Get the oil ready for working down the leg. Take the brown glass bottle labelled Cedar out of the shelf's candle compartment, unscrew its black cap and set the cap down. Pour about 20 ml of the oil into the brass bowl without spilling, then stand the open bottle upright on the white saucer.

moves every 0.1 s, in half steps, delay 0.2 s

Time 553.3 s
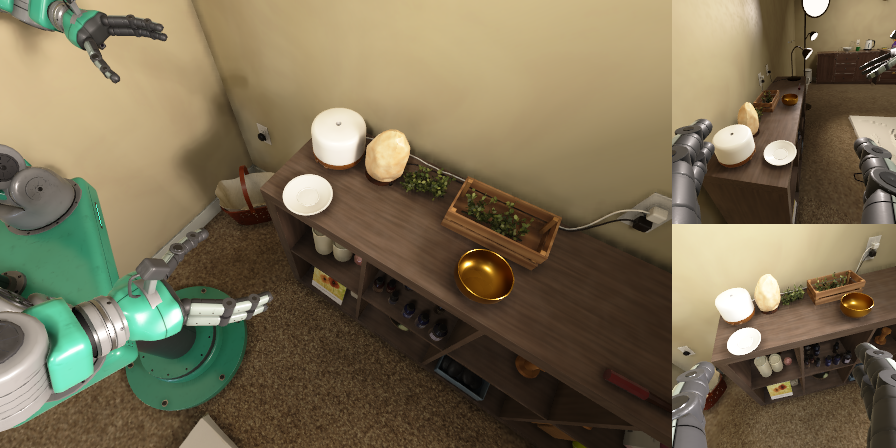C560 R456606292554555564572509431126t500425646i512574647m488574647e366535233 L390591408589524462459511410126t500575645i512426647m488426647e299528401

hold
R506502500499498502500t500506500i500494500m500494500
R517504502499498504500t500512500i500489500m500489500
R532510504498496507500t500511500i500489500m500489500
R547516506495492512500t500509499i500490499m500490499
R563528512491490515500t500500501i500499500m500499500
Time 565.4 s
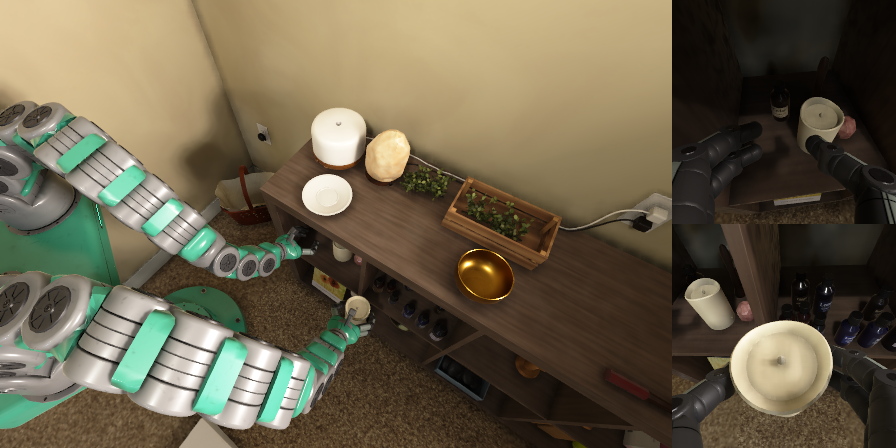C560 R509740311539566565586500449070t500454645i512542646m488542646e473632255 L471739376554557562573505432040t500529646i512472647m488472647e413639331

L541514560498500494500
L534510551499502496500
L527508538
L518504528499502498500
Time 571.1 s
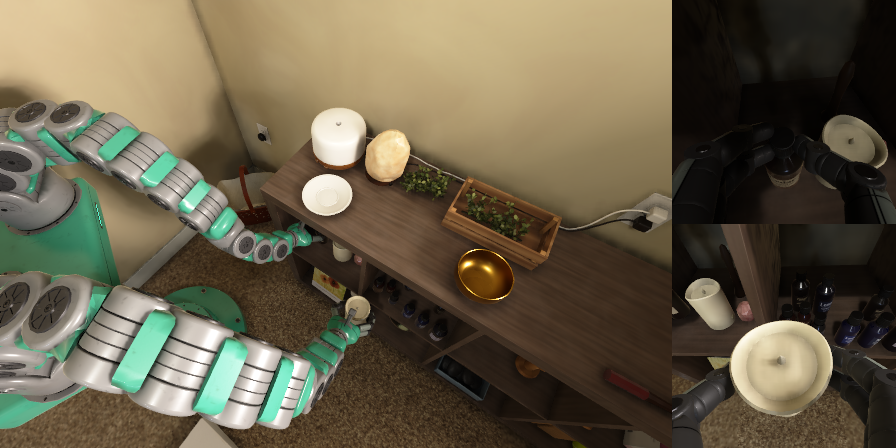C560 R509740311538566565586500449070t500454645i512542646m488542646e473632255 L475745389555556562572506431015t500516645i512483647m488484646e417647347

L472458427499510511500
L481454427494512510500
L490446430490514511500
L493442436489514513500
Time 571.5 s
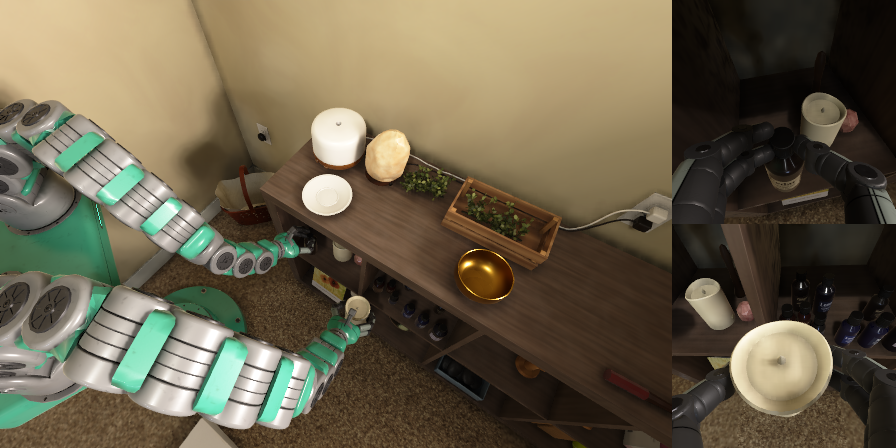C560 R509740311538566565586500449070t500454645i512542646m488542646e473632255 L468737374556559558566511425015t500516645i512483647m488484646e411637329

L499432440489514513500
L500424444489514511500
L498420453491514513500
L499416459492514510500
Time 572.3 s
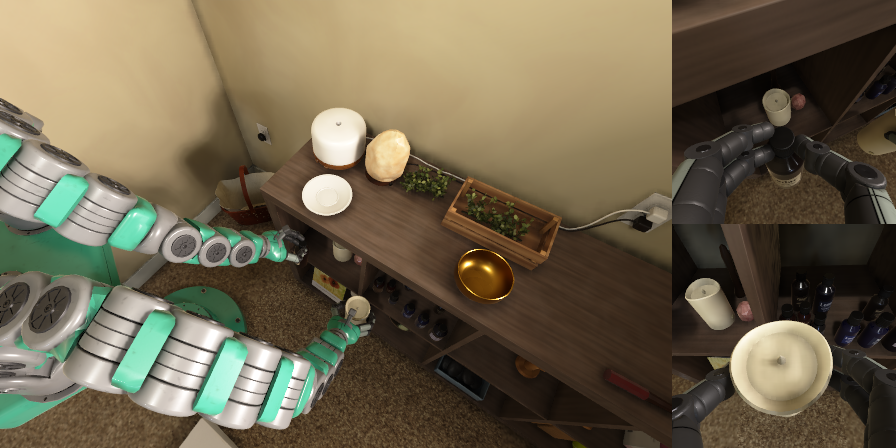C560 R509740311538566565586500449070t500454645i512542646m488542646e473632255 L466707352556574537547510412015t500516645i512483647m488484646e400602316

R491498506499502498500 L516418475497520505500
R483498515499504498500 L518414481497524503500
R469500525500506500500 L516412490497526503500
R454502537501506502500 L514412496494528502500
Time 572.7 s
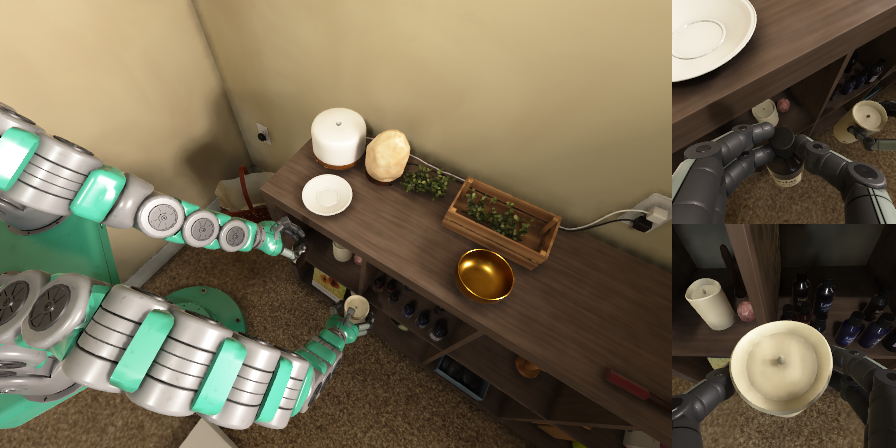C560 R508739312540566564585499448070t500454645i512542646m488542646e473632255 L469689347558577528533509406015t500516645i512483647m488484646e396584319

R439502549500508500500 L510412506494530500500
R432502557500510500500 L503416518494528502500e456458520
R424502564501510502500 L496422530492530502500e460464529
R425502561500510500500 L492428539492530500500
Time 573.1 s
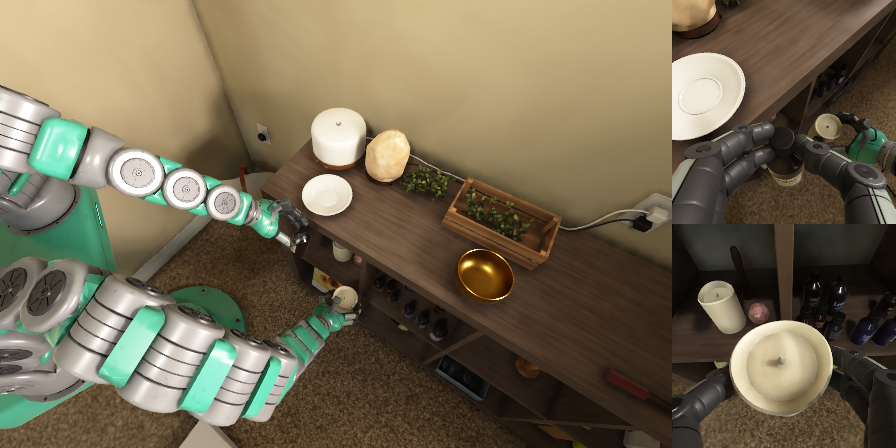C560 R498740321544566562582499443070t500454645i512542646m488542646e467633258 L472670346562578512512506401015t500516645i512483647m488484646e390570326

R425504567502512499500 L487432551493530498500
R434504571502512499500 L480440559491532496500
R436506579501512502500 L475452569490532494500
R447506580500514500500 L472462576492532492500e494492580
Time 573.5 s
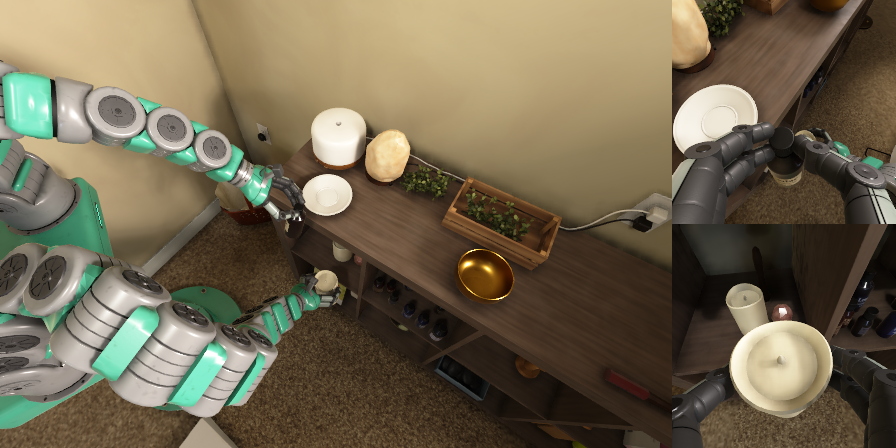C560 R482741335549565558576500435070t500454645i512542646m488542646e457639263 L469655354563578495490501400015t500516645i512483647m488484646e382562333

R455508586500514500500e484510628 L471474578493532487500t500485494i500515494m500512495
R465508586500516500500e488496658 L473488577492530486500
R477506587500516500500e481486677 L473500577492530486500
R488506588500516500500e467480682 L470508576492528486500
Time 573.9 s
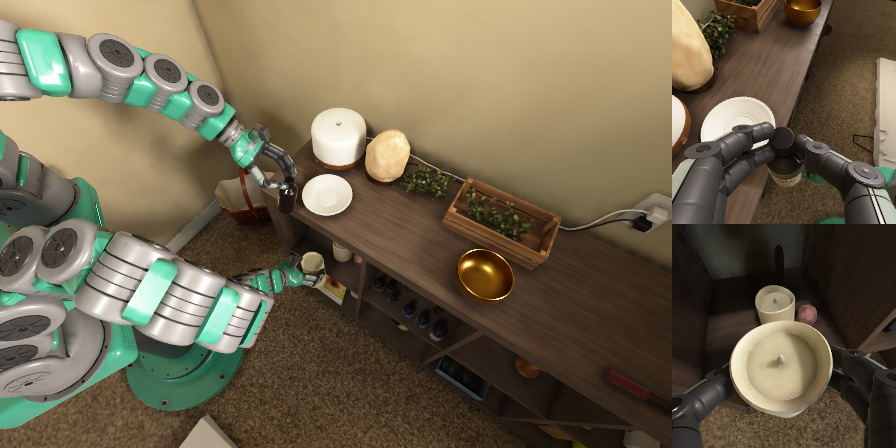C560 R471742353554566552569500428070t500454645i512542646m488542646e453643284 L464647369565572476468498405015t500516645i512483647m488485646e380560349

R502506584501516498500e458482662 L473514569492524484500
R510506578501514498500e452488639 L476518564494522485500
R521506571500512500500 L481520553494518487500
R523506564500512500500 L485518539495514489500
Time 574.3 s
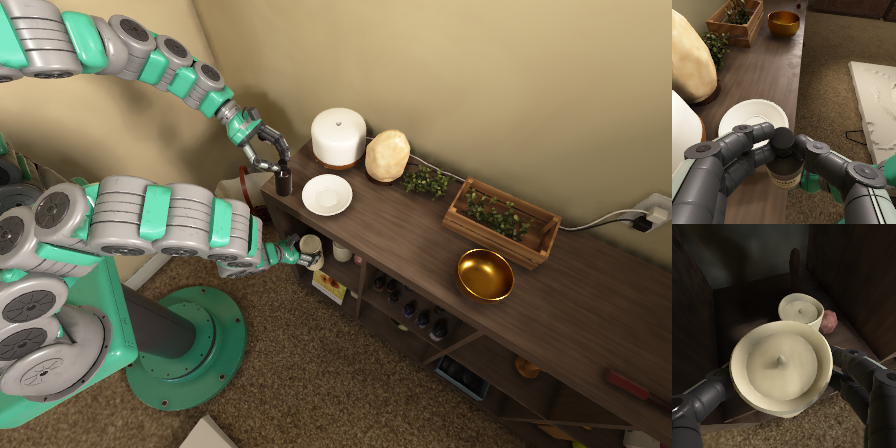C560 R470745373561565545560500420070t500454645i512542646m488542646e445639327 L458649385567561459448499415015t500516645i512483646m488485646e383565373

R524504554 L491512527496510493500
R524504543500504500500 L492506519497506497500
R521502534
R517500525 L499502502
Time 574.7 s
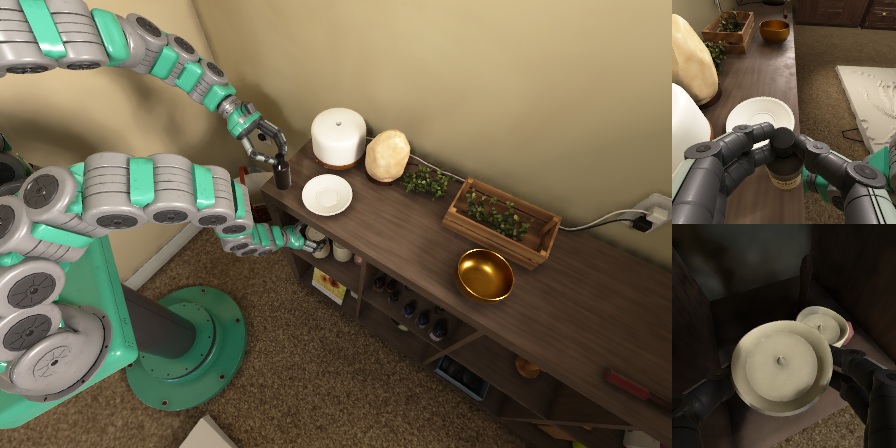C560 R474746383563566542555500417070t500454645i512542646m488542646e438639340 L455651391567557452442500419015t500516645i512483646m488485646e384569383

R510500516
R509500510
hold
R501498502499502498500
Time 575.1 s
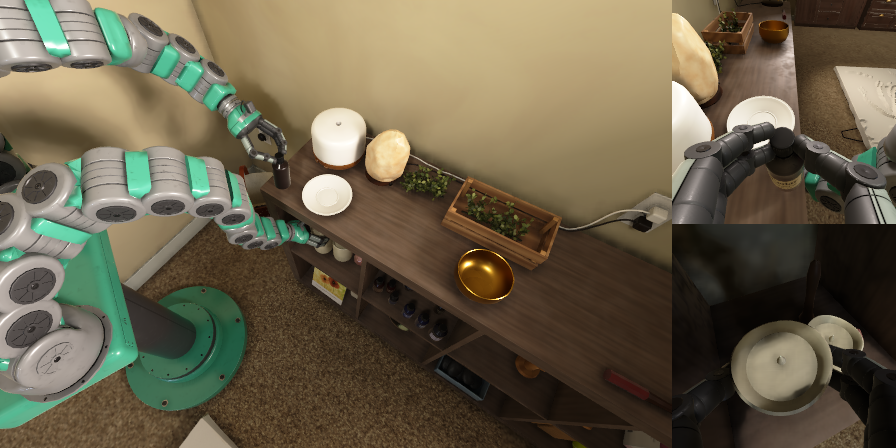C560 R477747388563566541555500417070t500454645i512542646m488542646e436639346 L455651391567556451441500419015t500516645i512483646m488485646e384569385

hold
R500498500
hold
hold
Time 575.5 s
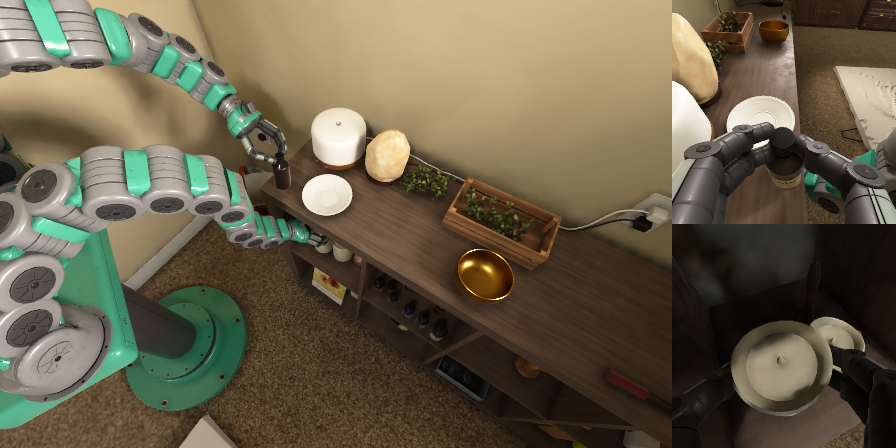C560 R478747388564566541554499416070t500454645i512542646m488542646e435639348 L455651391567556451441500419015t500516645i512483646m488485646e384569385

R500500500 L500504500501500498500
R500504500 L500510500503500497500
R498508501 L500520500505500497500
R498510499 L499528498507500496500e506510498
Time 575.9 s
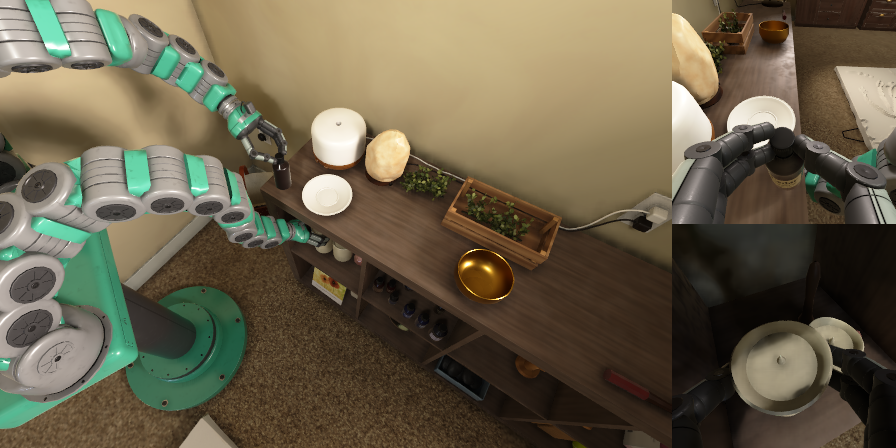C560 R478747388564566541554500416070t500454645i512542646m488542646e435639348 L455652391568556452441501419015t500516645i512483646m488485646e384570385

R499510498 L498530499509500496500e506506507
R499508498 L498528501509500496500e505508505
R498506501 L498522501505500497500
L498516499
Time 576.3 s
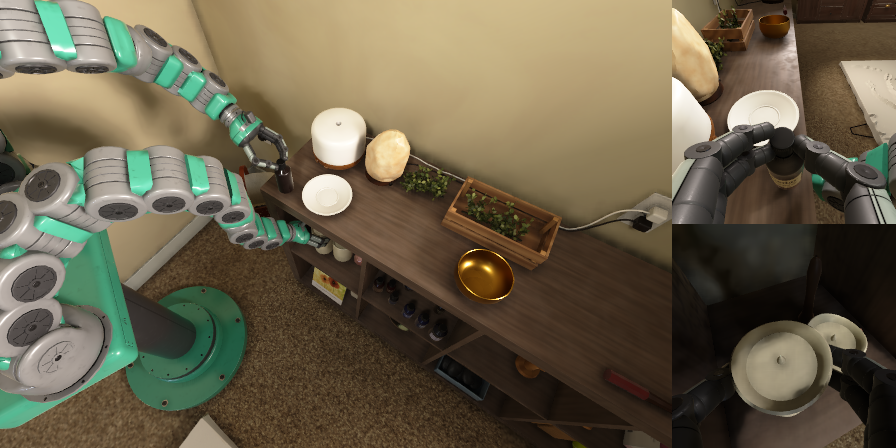C560 R478749388564566541554499416070t500454645i512542646m488542646e435641349 L455658391569556455441507419015t500516645i512483646m488485646e386572385

L499510498502500499500
R499502498t500515499i500489499m500488499 L502506499t500488495i500511496m500509497
Rt500505500i500496500m500496500 Lt500496499i500504499m500503499
Rt500499500i500501500m500501500 Lt500501500i500499500m500499500
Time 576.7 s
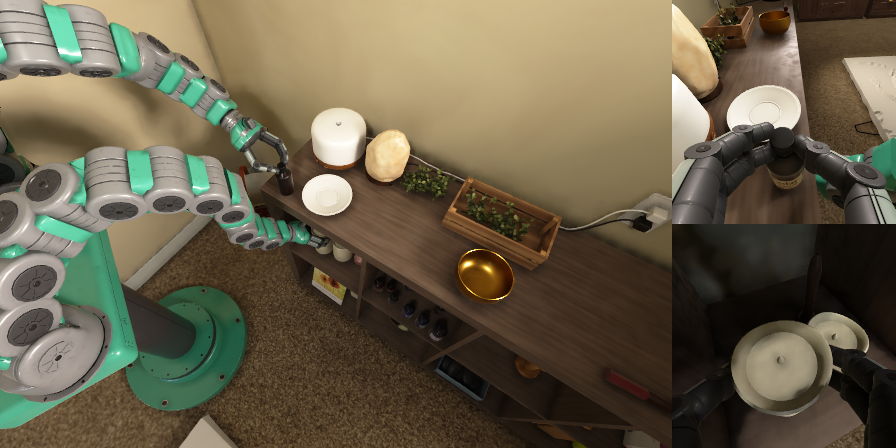C560 R478750388564566541554499416070t500454645i512542646m488542646e434642349 L455661391570556456442510419015t500516645i512483646m488485646e386574385

Rt500499500i500501500m500501500 Lt500501500i500499500m500498500
Rt500498500i500502500m500502500 Lt500501500i500498500m500498500
Rt500498500i500502500m500502500 Lt500502500i500498500m500498500
Rt500495500i500507500m500506500 Lt500506500i500495500m500494500
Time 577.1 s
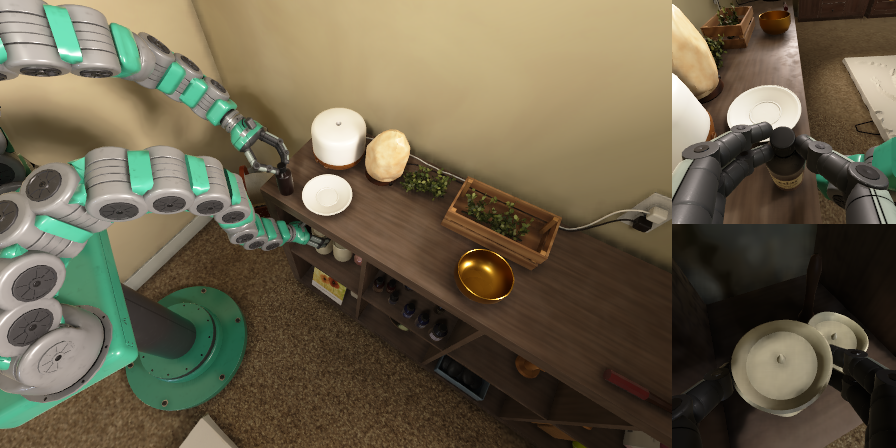C560 R478750388564566541554500416074t500452645i512543646m488544646e434642349 L455661391570556456442510419019t500518646i512481647m488483646e387574385

Rt500492500i500512500m500510500 Lt500513499i500488499m500488500
Rt500494500i500510500 Lt500511500i500491500
Ri500505500 Lt500506500m500493500
Li500499500
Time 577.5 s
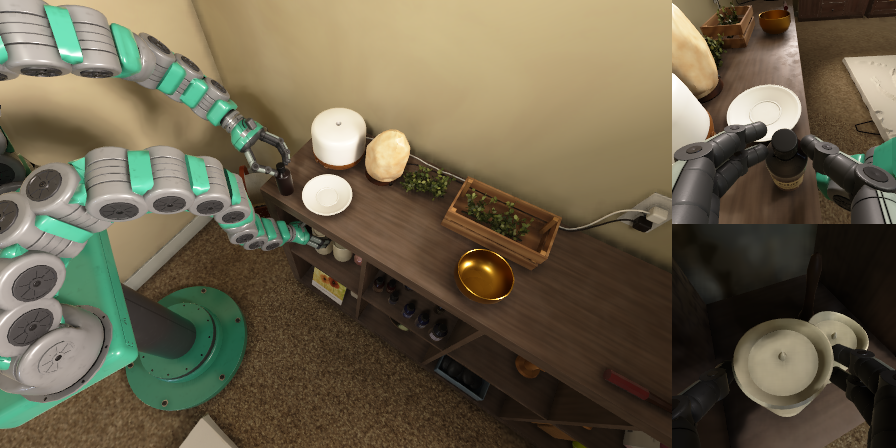C560 R478750388564566541554499416091t500445645i512554647m488552647e434642349 L455661391570556456442510419039t500529645i512472646m488474646e387574385

hold
hold
hold
Rt500499500m500501500
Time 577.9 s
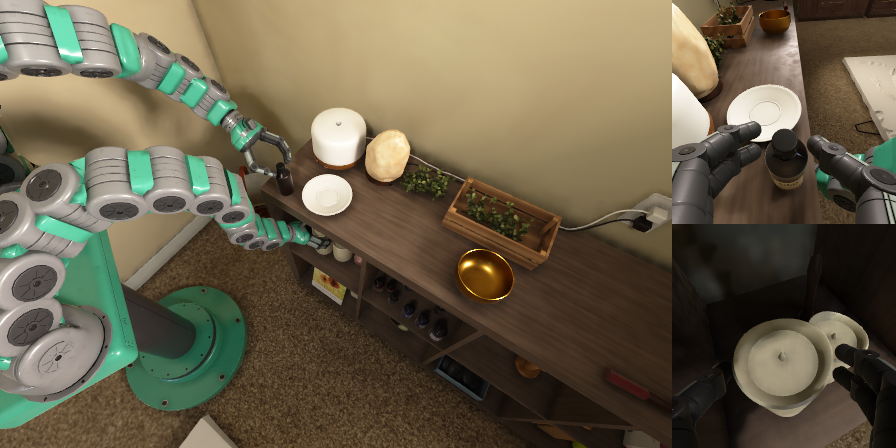C560 R478750388564566541554499416093t500445645i512555647m488554647e434642349 L455661391570556456442510419042t500530645i512471646m488471646e387574385

R498498499t500498500i500501500m500502500 L500498500503500503500
R493494496 L499496498506500509500
R487488491502498499500 L501494498511502518500
R484482486502496499500 L502492499516502523500
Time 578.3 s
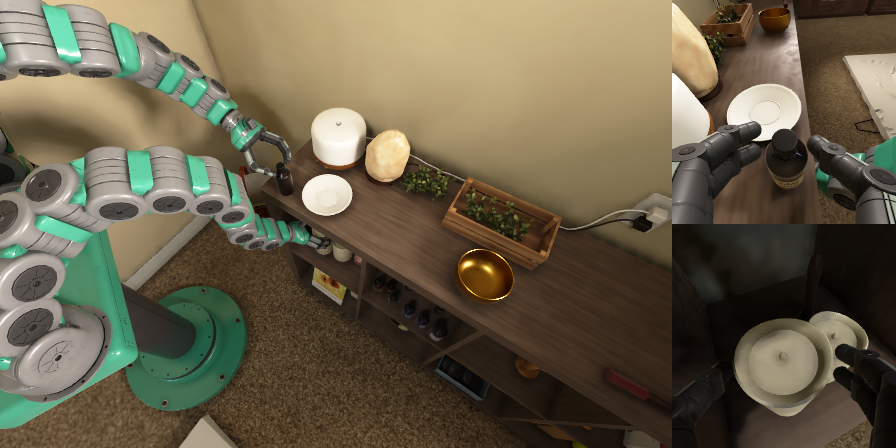C560 R477750388564566541554499416094t500444646i512555647m488555647e434642349 L455661391569558457441510420042t500530645i512471646m488471646e387574385

R480478478502492499500 L502492499521502523500
R479476475506488498500 L503494497521504525500e503472464
R480474470508482498500 L501496498521506525500e506472476
R483474465510478497500 L503494497523508523500e508474481
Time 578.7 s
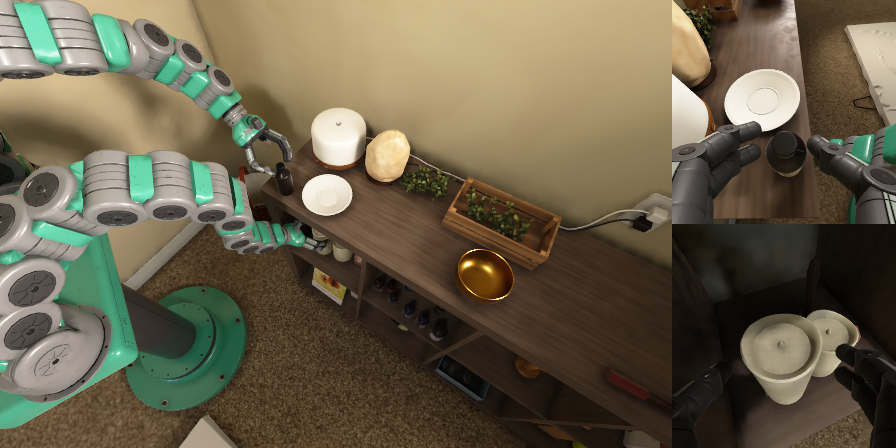C560 R473746384562565544558500418096t500443646i512556647m488556647e437639343 L455660391557574464438510422042t500530645i512471646m488471646e386569378

R486472462510474499500e556502392 L504496499523508523500e510480483
R493470458512472499500e558502381 L505494497522510521500e512484484
R496464455512472497500e555500378 L502496499522512521500e513490488
R500460454512472497500e550492383 L504496499522514521500e516494492
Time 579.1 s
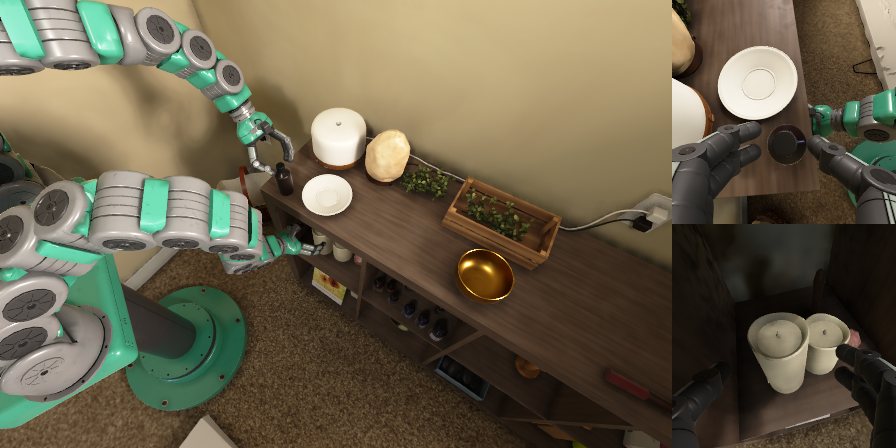C560 R470740377555560558570504429096t500443645i512556647m488556647e447639324 L455659391541587474432510428042t500530645i512471646m488471646e388563374

R504454453512472497500 L504500499521516523500e518498497
R504452451512472497500 L503498497520518522500e521500503
R501446450512472497500 L503498497518518522500e520502507
R499440451512472497500t500504500i500497500m500497500 L504498499518518520500e523504510
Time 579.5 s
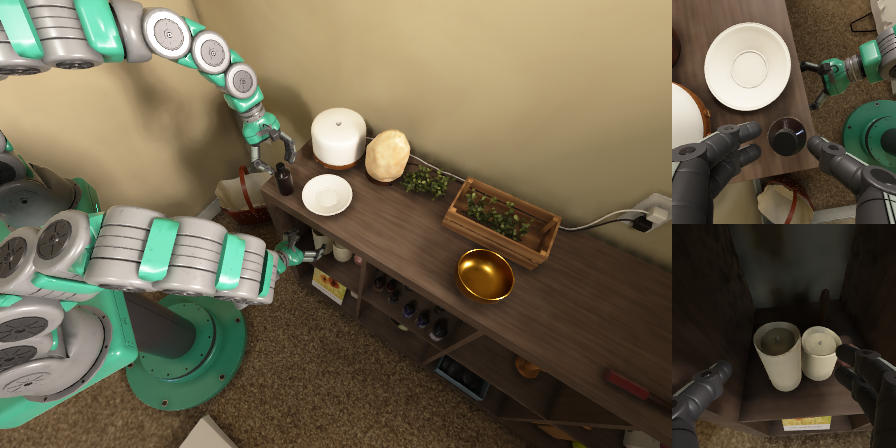C560 R470730368544554572582507444096t500443645i512556647m488556647e457636300 L456659391523596485422509438042t500530645i512471646m488471646e391562372

R496436453511474495500t500506500i500495500m500495500 L504500499516520521500e524508514
R492434455513474493500m500495500 L504500499513520519500e525510516
R487436458513474493500i500495500m500495500 L502498501510514514500
R482438463511474493500i500496500m500496500 L500500500507512511500
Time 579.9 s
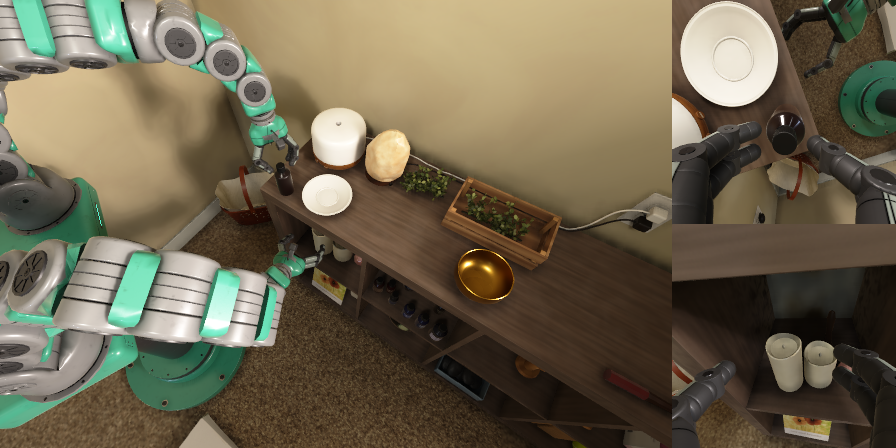C560 R469717358532546583592508461089t500447645i512553647m488553647e463628281 L456659390506600496413503450042t500530645i512471646m488471646e397563374

R480436470509474494500t500501500 L500502500503518505500
R480436478509476494500t500502500 L501500498501528502500
R480436489509478496500t500503500i500497500m500496500 L500500500500548500500e501496498
R481436497509480496500t500501500i500499500m500499500 L498500501500568500500e501492496
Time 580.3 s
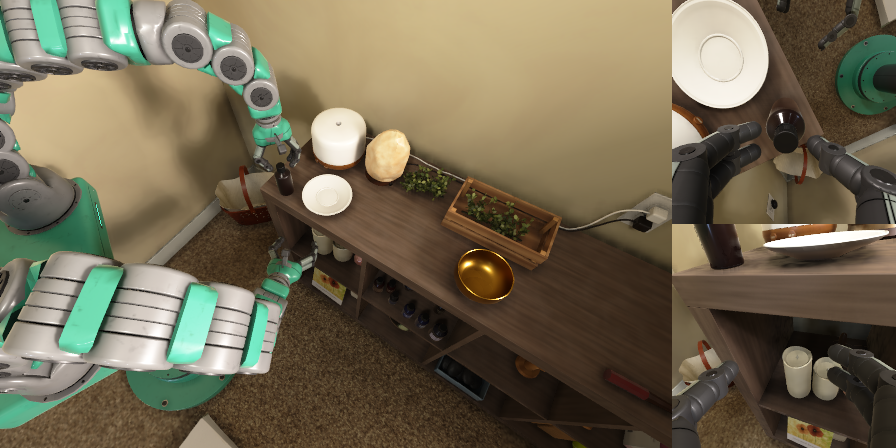C560 R464703351518539590598505479083t500449645i512548647m488548647e464618270 L456659390500600500407500462042t500530645i512471646m488471646e400565376

R486432508509484494500t500502500i500498500m500498500 L498500501500578500500
R489430520507486496500t500501500i500501500m500501500 L502500499500582500500
R492430531507486496500 L500500500500584500500e500498500
R492434539509488496500 L500500500500584500500e501496496
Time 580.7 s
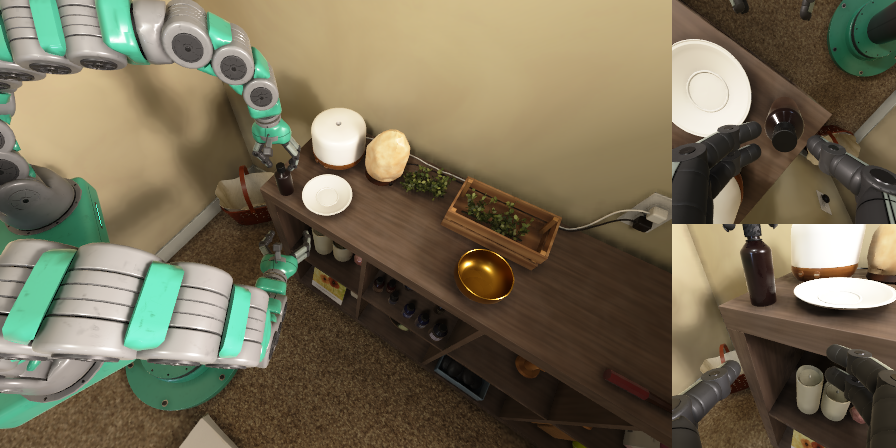C560 R460686352506533594600502493079t500451645i512547647m488547647e462602272 L456659391500600500402500519042t500530645i512471646m488471646e400565376

R492442548510490497500m500501500 L500500500500584500500
R492450556508490500500 L500500500500586500500
R495462561506492500500 L500500500500584500500e499496498
R495474561506494500500t500502500i500498500m500498500 L500500500500584500500
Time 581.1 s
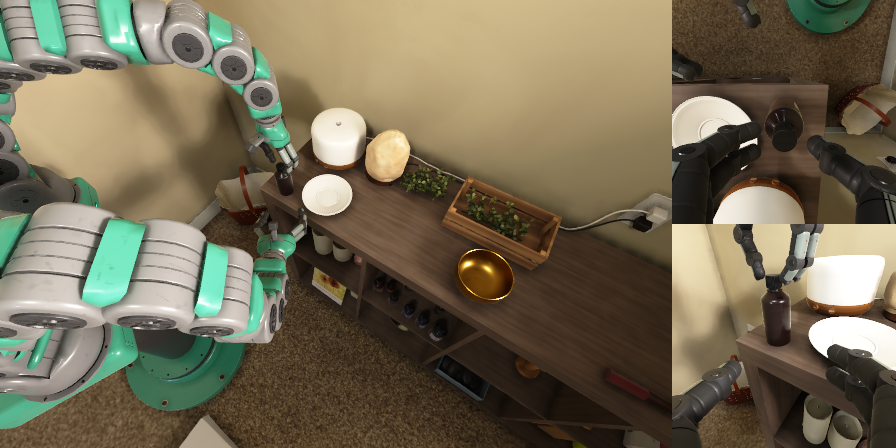C560 R458675360500528596600500500079t500451645i512548647m488547647e460594279 L456659391500600500426500568042t500530645i512471646m488471646e400564376

R494490557506496500500t500504500i500497500m500497500 L499500498500584500500
R497500550t500502500i500498500m500498500 L500498500500584500500
R498508540t500504500i500497500m500497500 L500500500500584500500e502496499
R499510527t500499500i500499500m500500501 L500500500500584500500e502496499
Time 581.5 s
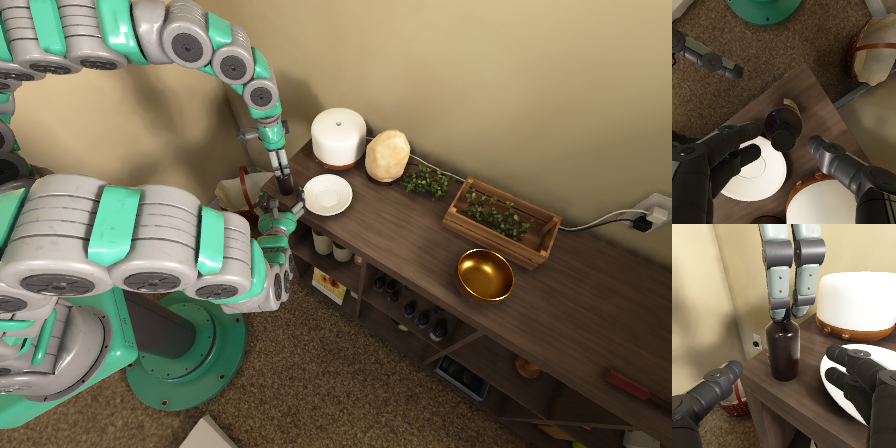C560 R457670373495524597600500505075t500454645i512546647m488546647e459591290 L456659390500600500480500598042t500530645i512471646m488471646e400564376

R499508519500500500500t500499500m500501500 L500500500500582500500e500502500
R499506513i500501500m500501500 L501500502500576500500
L500502500500558500500
L500500500500538500500
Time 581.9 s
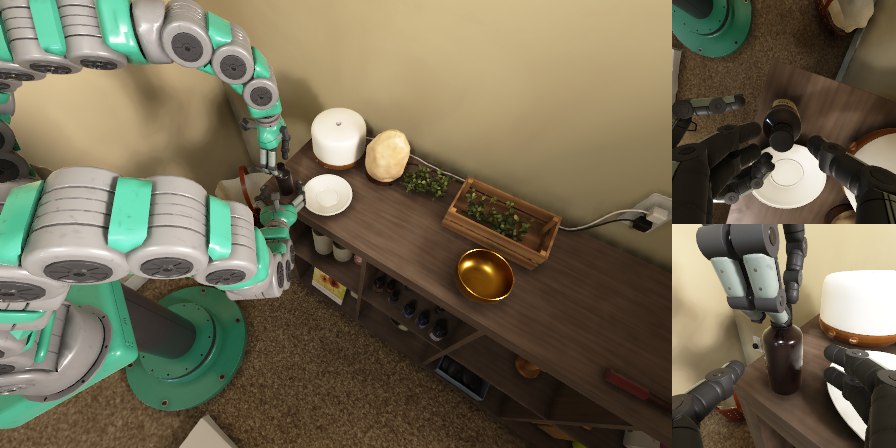C560 R457672379495524597600500505074t500454645i512545647m488546647e459593295 L456659391500600500540500591042t500530645i512471646m488471646e400564376

L498500501500518500500
L498500501500506500500
L500500500
hold
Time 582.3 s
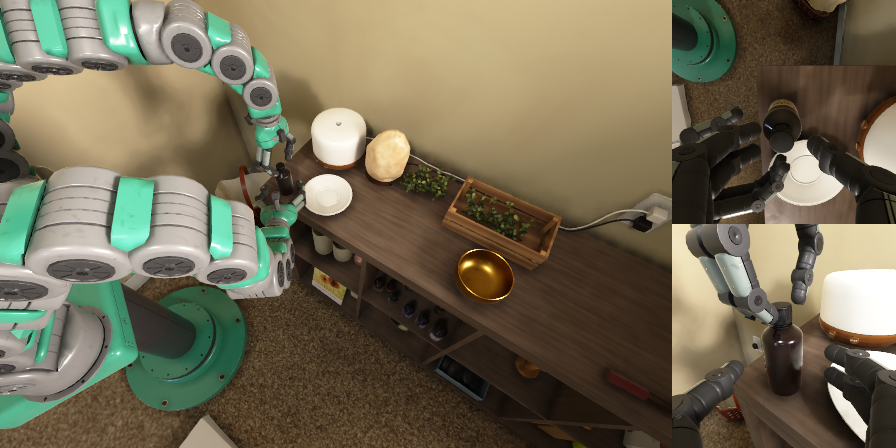C560 R457672379495524597600500505075t500453645i512545647m488546647e459594296 L456659391500600500561500579042t500530645i512471646m488471646e399565376

R501500502t500503500i500497500m500497500 Lt500497500i500502500m500502500
R500502506t500505500i500495500m500495500 L500502500
R499506513 Lt500490498i500507499m500508499
R498510523m500498500 L500504500t500498500i500503500m500503500
R496512532t500509499i500493499m500493499 L502506501t500493498i500505499m500505499
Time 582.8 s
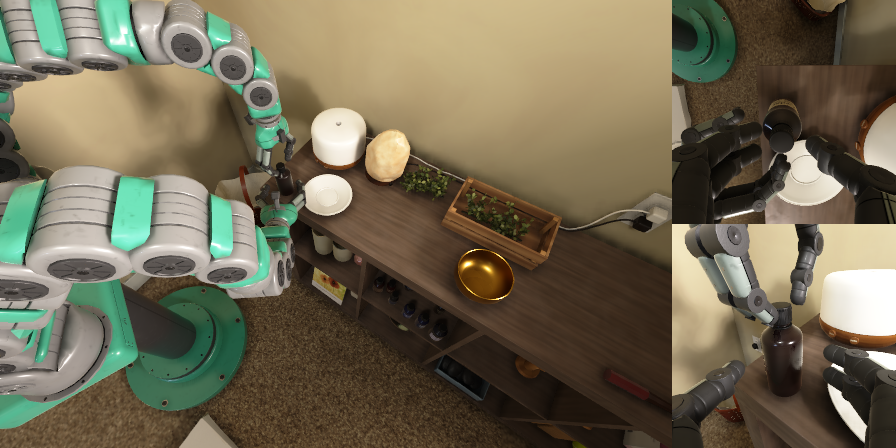C560 R457672380495524597600500505071t500456645i512543647m488544647e459594296 L456659391500600500562500579039t500528645i512472646m488472646e399565376

R497512534t500504500i500496500m500496500 L502506501t500503501i500499501m500499501
R497510530t500508499i500494499m500493499 L502506501
R499506521t500499500i500500501m500499500 L501504502
R499504513 L501502502
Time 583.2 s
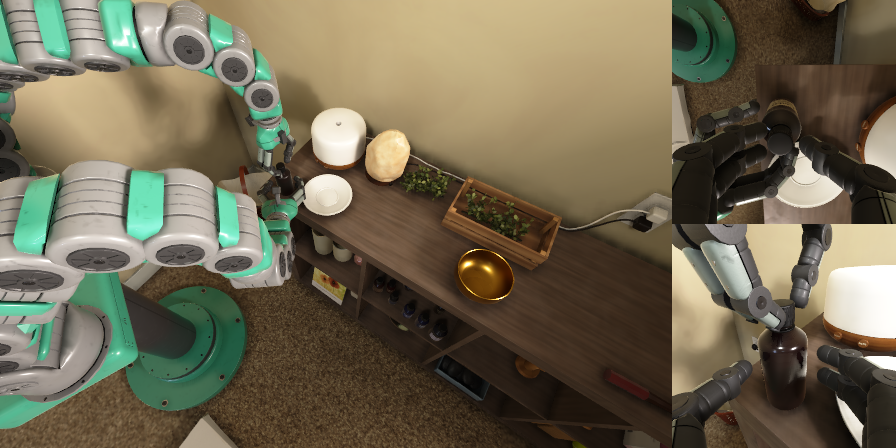C560 R456675386495524597600500505058t500463645i512537646m488538646e459596302 L457660391500600500562500579029t500522644i512477646m488477646e400566377

hold
hold
Rt500503501i500497500m500497501 Lt500497500i500503500m500503500
Rt500505500i500495499m500495500 Lt500495500i500505500m500506500
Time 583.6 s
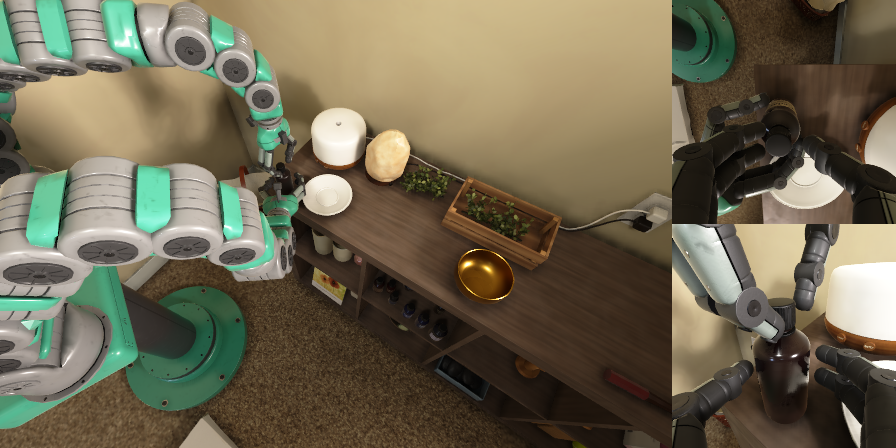C560 R456676389495524597600500505058t500462645i512537647m488536646e459598305 L457660391500600500562500579034t500526646i512475647m488475647e400566377

Rt500505500m500495500 Lt500495500i500505500
Rt500505500i500495500m500495500 Lt500495500i500505500m500506500
Rt500505500i500495500m500495500 Lt500495500i500506500m500506500
Rt500505500m500495500 Lt500495500i500506500m500506500
Rt500505500i500495500m500495500 Lt500495500i500506500m500506500
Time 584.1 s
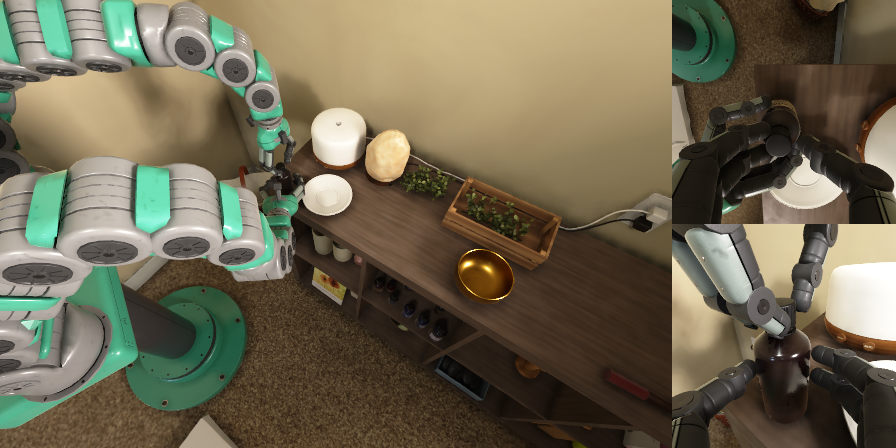C560 R456676389495524597600500505048t500467645i512533646m488532647e459597305 L457660391500600500562500579024t500521645i512480647m488481647e400566377

Rt500501500i500499500m500499500 Lt500499499i500501499m500502499
Rt500510497i500493498m500492498 L500502500t500490496i500508497m500508497
Rt500520494i500485496m500485496 Lt500481491i500515493m500515493
Rt500526490i500480494m500479494 Lt500475487i500519491m500519491
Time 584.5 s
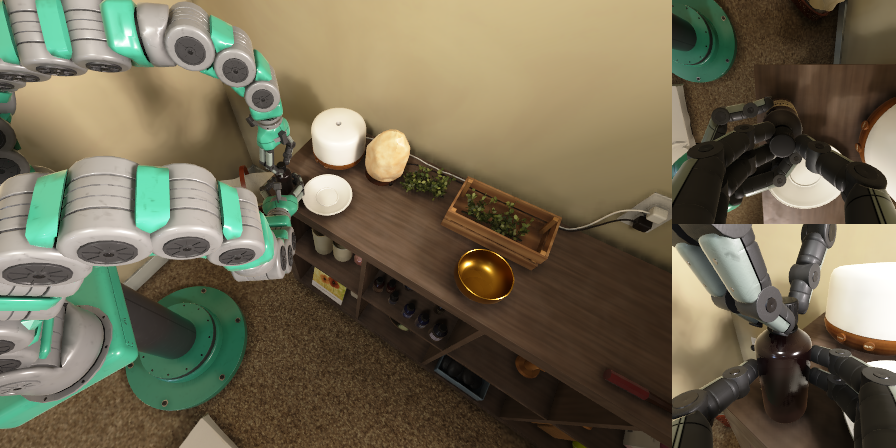C560 R456675389495524597600500505043t500470646i512530647m488529647e459597305 L457660391500600500562500579017t500518646i512484647m488485647e400566377

Lt500477488i500519492
Rt500526490i500480494m500479493 Lt500477488m500519492
Rt500525491
hold
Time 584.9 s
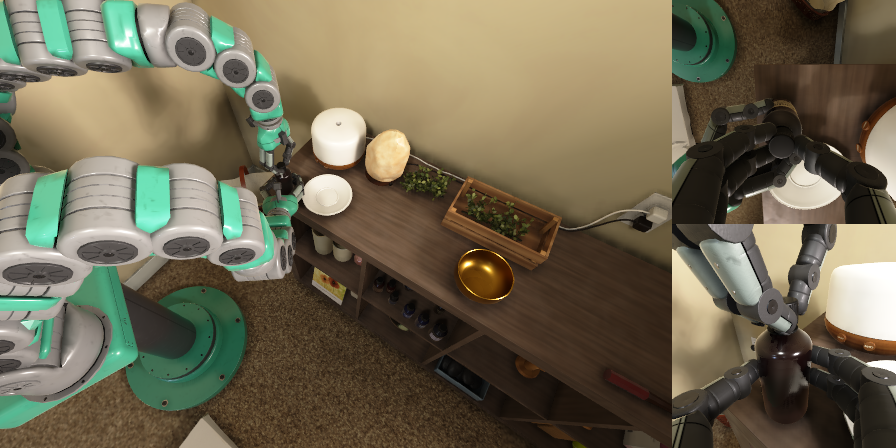C560 R456676389495524597600500505039t500472645i512528646m488528646e459597305 L457661391500600500562500579013t500516644i512485646m488486646e400567377

R500500500 L500498500500498500500
R500502500 L502498499500492500500
R500504500 L502500499500482500500
L504498499500472500500
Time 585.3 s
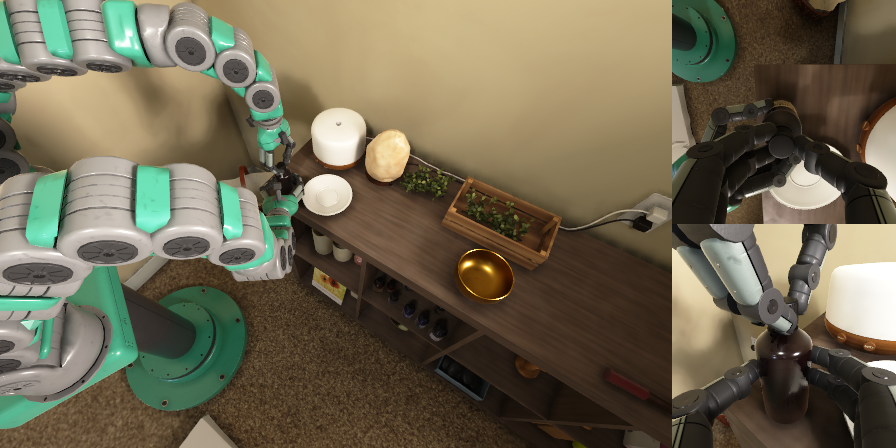C560 R456676389495524597600500505039t500472645i512528646m488528646e459598305 L457661391500600500561500580013t500515644i512485646m488486646e400567377

R498504501 L504498499500464500500
R498504501 L504498501500460500500
L504498501500460500500
L504500501502458499500
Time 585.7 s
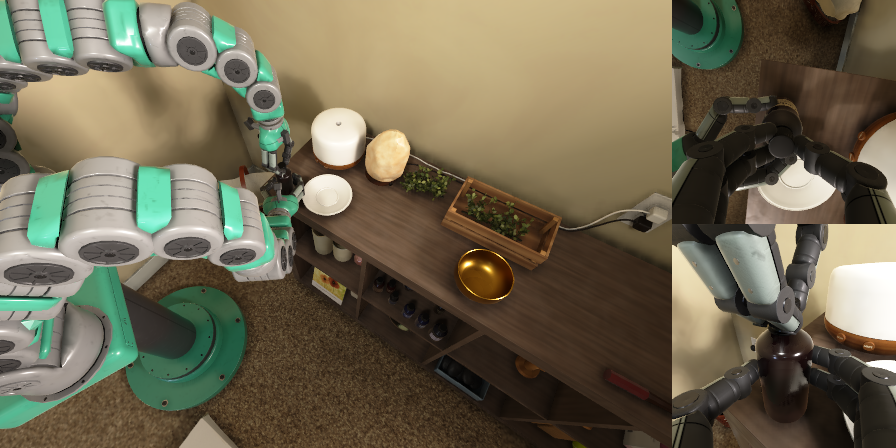C560 R456676389495524597600500505039t500472645i512529646m488528646e459598305 L457661391500600500545500589012t500515644i512486646m488486646e401566377

L502500501502458499500
L501498502499458498500
Rt500523492i500478493m500477493 L501498502499456498500
L499500502502456499500
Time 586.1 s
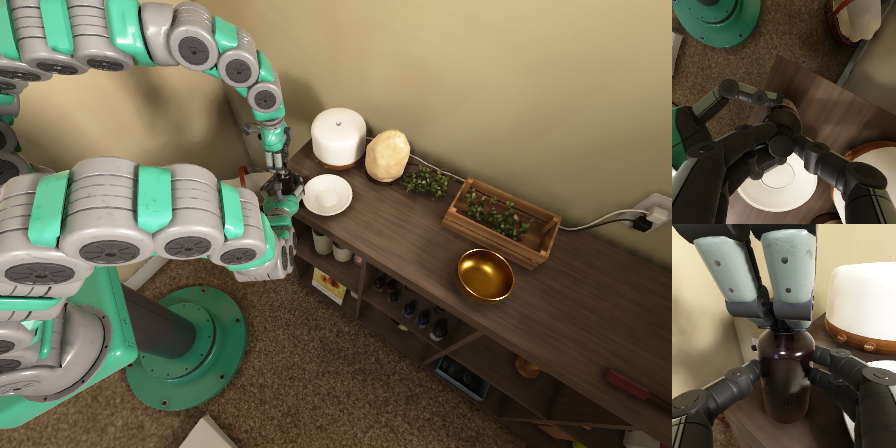C560 R456676389494524597600500506039t500473644i512530646m488529647e459598305 L457661391499600500514500599012t500515644i512486646m488486646e401565377

L499500502502458499500
R498502499 L499500502500466500500
R498500499 L499500502500476500500
L499500502502486499500
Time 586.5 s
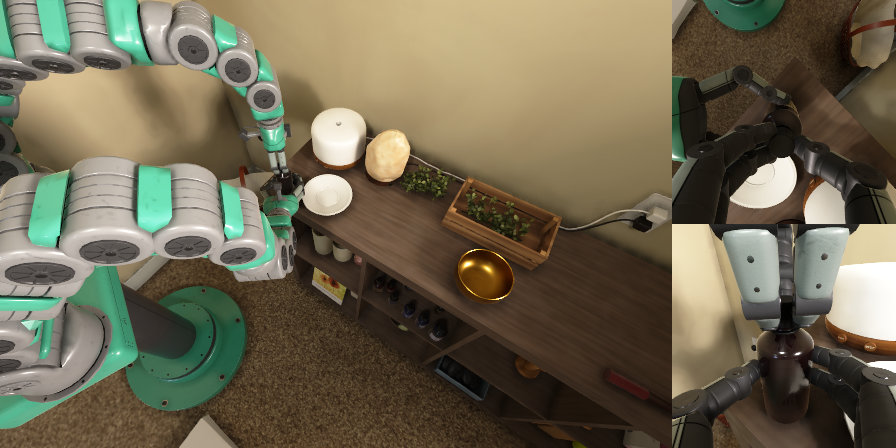C560 R456676389495524597600500505039t500473644i512529646m488529647e459598305 L457661391500600500484500599012t500515644i512485646m488487646e402564377

R500500500500500500500
hold
hold
L498498501500488500500t500479490i500517493m500517492
